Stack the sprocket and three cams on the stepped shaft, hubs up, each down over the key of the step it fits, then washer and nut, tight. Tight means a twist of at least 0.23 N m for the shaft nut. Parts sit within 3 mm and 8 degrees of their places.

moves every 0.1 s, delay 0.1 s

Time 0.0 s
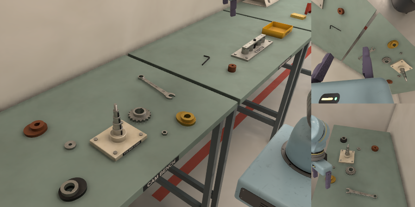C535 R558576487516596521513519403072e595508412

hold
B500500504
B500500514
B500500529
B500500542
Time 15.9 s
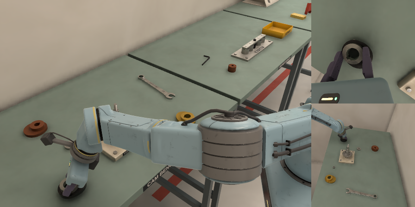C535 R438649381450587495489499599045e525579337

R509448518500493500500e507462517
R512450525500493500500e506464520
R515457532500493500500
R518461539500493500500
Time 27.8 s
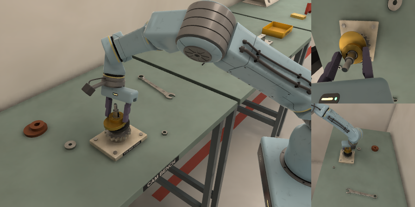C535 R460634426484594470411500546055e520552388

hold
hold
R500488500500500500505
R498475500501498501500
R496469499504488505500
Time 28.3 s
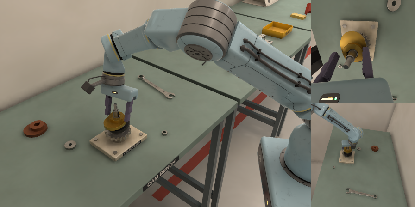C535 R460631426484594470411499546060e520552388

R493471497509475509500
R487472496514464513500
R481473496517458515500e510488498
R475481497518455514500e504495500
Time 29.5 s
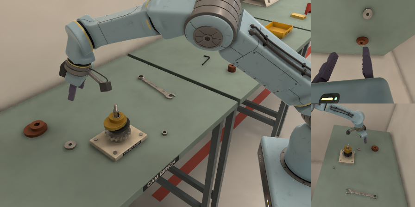C535 R433617425467594504491501400060e523547392

R479518509526457501500
R479519512527457499500
R478519513528457497500
R477520515529457495500e486525507
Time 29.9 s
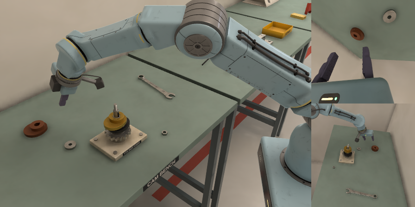C535 R424625430460590517553538424060e519554396

R477520515529458494500e485527507
R477520517530460492500
R476520517531460491500
R476521516531461490500
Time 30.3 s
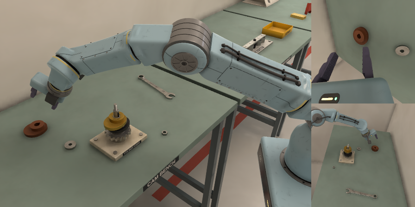C535 R414633437454584529586550491060e513565399

R476521516532462488500
R478521514532463487500
R480522512531465487500
R487519509525474489500
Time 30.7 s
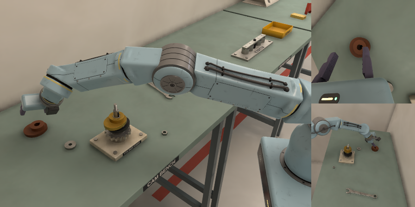C535 R403641443449576540578521559060e507581403

R494515504516483492500
R498509501508491496500
R499503501
hold
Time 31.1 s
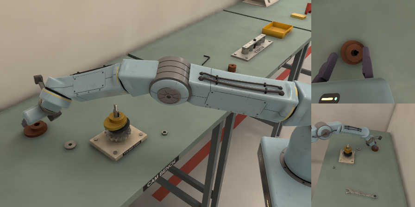C535 R401647445447572544563500577060e505590405

hold
R500506499500500500495
R499512498
R499514498
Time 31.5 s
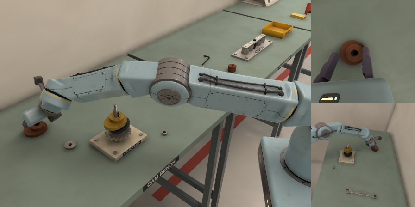C535 R401648444447572544563500577055e505591405

R499510499
R499506499
R499505499
R500504500
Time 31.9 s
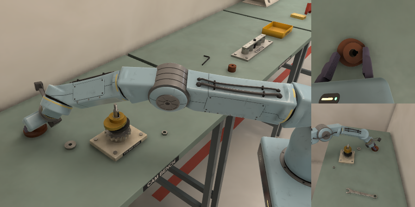C535 R400652444447572544563500577055e504594404

hold
hold
R500499500500500500460
R500499500500500500460
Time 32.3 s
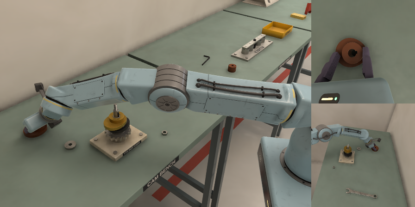C535 R400653444447572544563500577055e504595405

R500500500500500500460
R500500500500500500460
R500500500500500500490
R500500500500500500490
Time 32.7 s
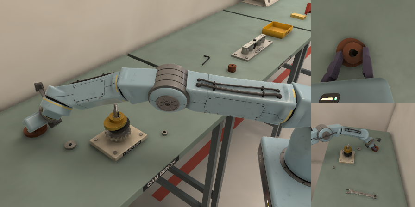C535 R400653444447572544563500577045e504595404

R500500500500500500490
hold
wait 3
R502488499500505500500
R505474498500510501500
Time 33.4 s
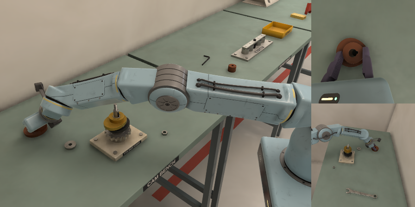C535 R400653444447572544564500577045e504595404

R513458494500518501500
R524451492500527500500
R535450488501531500500
R544455486501532500500
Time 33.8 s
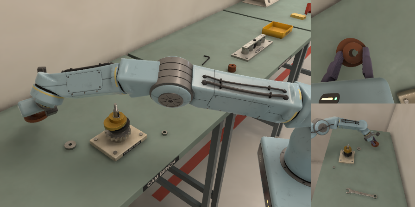C535 R408635441463572558585501553045e505586397

R551460484500533500500
R555466482500533499500e513471465
R558472481500533499500
R561476479500534500500
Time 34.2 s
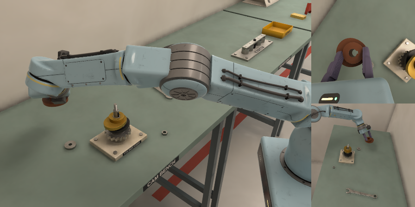C535 R430619434494572569600500508045e511571382

R563481480501535500500
R564486478501535499500
R561493479500534499500
R556500481500532499500e512489483
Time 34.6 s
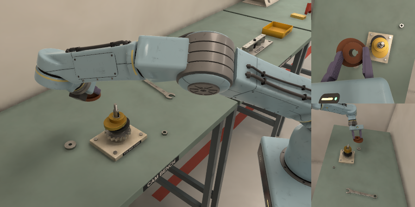C535 R457611425528572563591501458045e518560370

R538509487500523499500
R521515491500515499500
R508511497
R503504499500502500500
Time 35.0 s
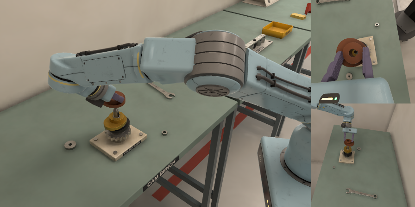C535 R471615420547572552574500433045e521558365

hold
hold
R498502503
R497505504
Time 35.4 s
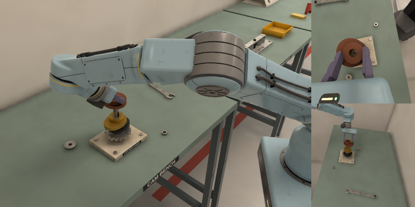C535 R472616420547572551574500433044e521558365

R497513503
R499518501
R500516500
R500510500
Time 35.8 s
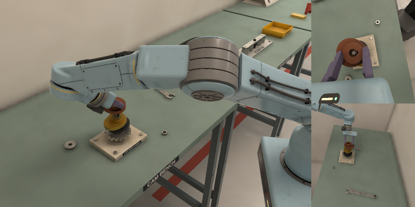C535 R471621421547572551574500433044e519561366

R500508500
R500508500
R500510500
R500511500
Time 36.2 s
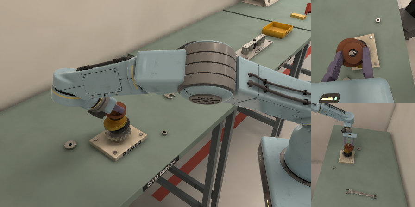C535 R471625421547572551574500433044e518562366

R500508500
hold
hold
R500501500500500500510
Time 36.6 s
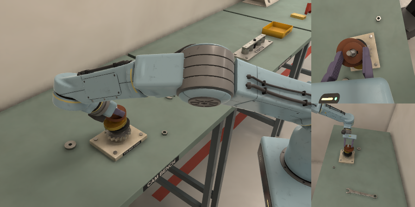C535 R471628421547572552574500433044e517564366

hold
hold
hold
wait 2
R501491499499499500500
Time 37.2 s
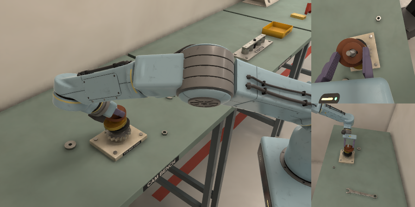C535 R471628421547572552574500433055e517564366

R500484498498497500500
R492484499492490500500
R480491501486481500500e503488513
R468501503482471500500
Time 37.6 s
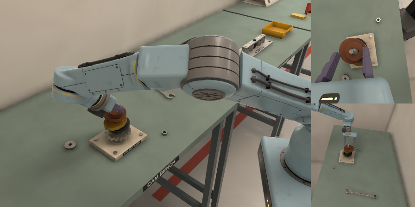C535 R469623421543575551579497438055e519559367

R459511503480462500495
R455519504481457502500
R455525504483455503500
R456531503487453505500
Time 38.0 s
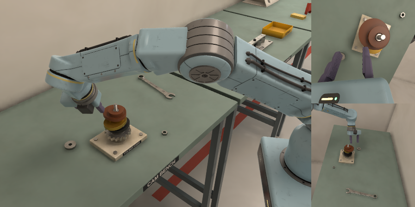C535 R453627422517588544598486489050e519557378

R459535504491452506500
R466537503496455507500
R473538502499459508500e495507523
R484531501500470507500
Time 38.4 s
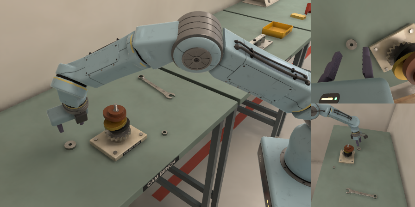C535 R436641423484593532583495556050e516559391

R492522500501481505500
R497512500500491503500
hold
hold
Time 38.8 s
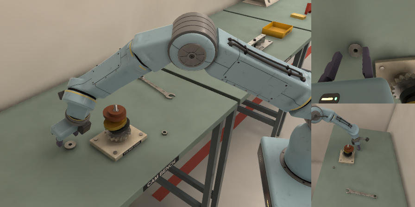C535 R431651423468591525561500579050e515561396

hold
hold
R500501501
hold
R500501501
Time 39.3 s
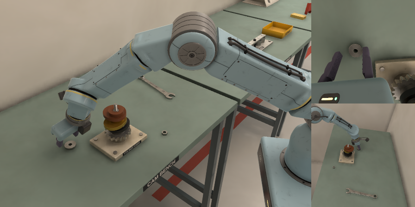C535 R431651424468591525561500579050e515560397

hold
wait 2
R500506498501500500495
R499512497
R499511497500500500500
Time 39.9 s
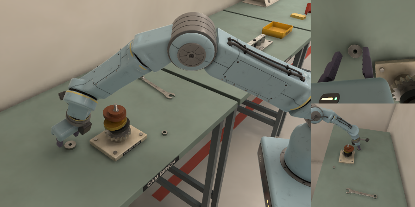C535 R431652424468591525561500579048e515561396

R499506499
R499504499
R499505499
hold
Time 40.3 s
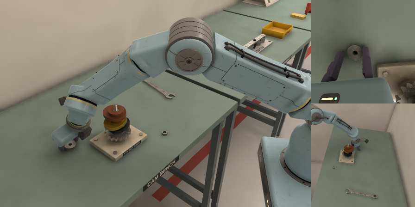C535 R431655423468591525561500579045e513563396

hold
R500500500500500500460
R500500500500500500460
R500500500500500500460
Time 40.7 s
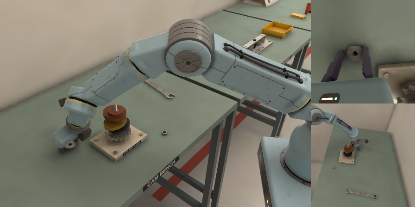C535 R431656423468591525561500579044e513564396

R500500500500500500464
hold
hold
hold
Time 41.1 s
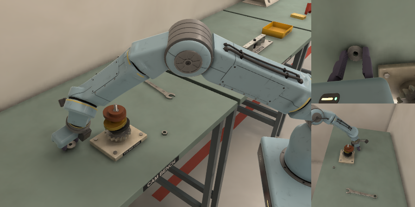C535 R431656423468591525561500579034e513564396

hold
R501487500
R502472501
R508456502
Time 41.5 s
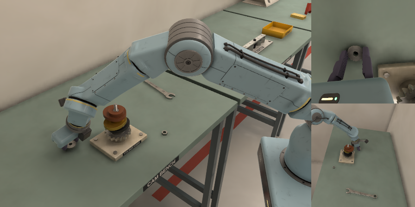C535 R431655423468591525561500579034e514563396

R515447503
R526445504
R534449506e535455499
R542457508e538456499
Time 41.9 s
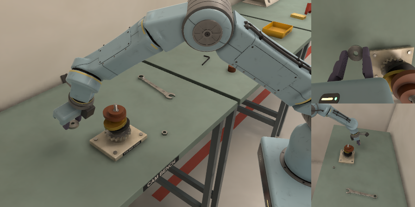C535 R437633424467591525561500579034e524547397

R548464509e541458501
R552474510e542463503
R550485510e538471503
R535500507
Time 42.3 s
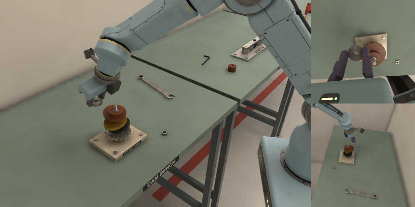C535 R457617428467591525561500579034e541529397

R519510503
R507510501
hold
hold
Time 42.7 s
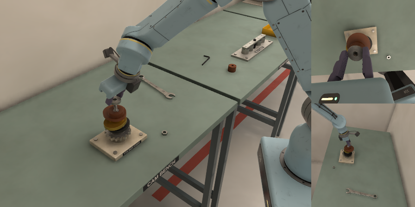C535 R468619430468591525561500579034e547525397

hold
R500501498
R501502496
R500502496
R500502498
